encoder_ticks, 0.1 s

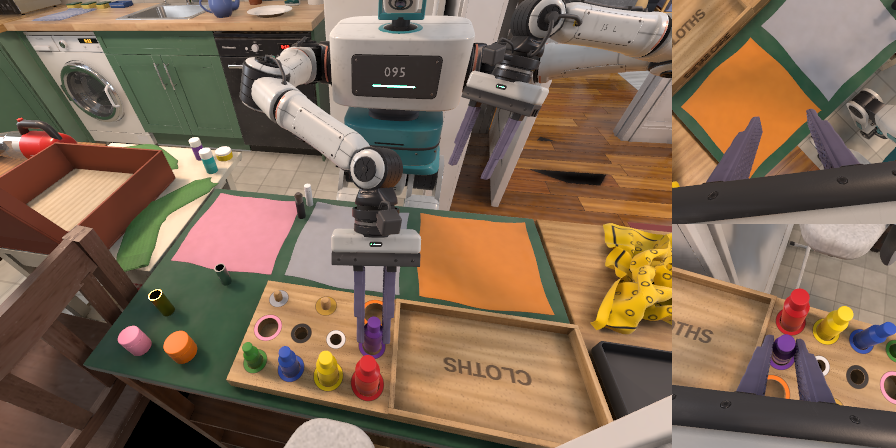R joints 101 1 -108 61 -101 59 58, 681 32 79, 57 9 -82, 16 -99 0, 28. L joints 122 65 -88 139 109 -85 42, 332 181 178, 28 -19 -94, -56 -83 0, 62. Torso joints 205. Base. Camera 913 46 553, -69 -19 -70, -22 97 -5
3199,2064,825,2746,897,2720,2705,28,3439,2783,1049,3626,3294,1081,2529,62,205,0,0,2048

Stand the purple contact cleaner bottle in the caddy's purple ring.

3207,2065,809,2752,907,2710,2712,20,3440,2783,1050,3625,3294,1080,2529,62,204,0,0,2048
